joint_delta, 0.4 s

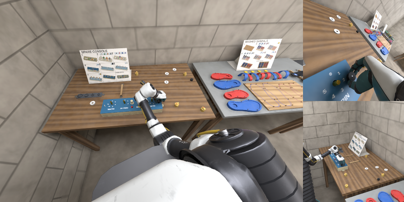R joints 20 -5 81 -42 -95 78, 480 -295 71, 0 0 -100, 14 -99 0, 21, tips 14 28 124, 24 63 125, 6 63 125, -10 42 56, -22 42 51. Torso joints 428. Base. Head -25 52. Camera 61 -35 704, 55 -26 -79, -42 -91 0

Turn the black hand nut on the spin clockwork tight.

R504499499499492506497t500499500i500501500m500501500r500500500l500500500 B500500500 E501500
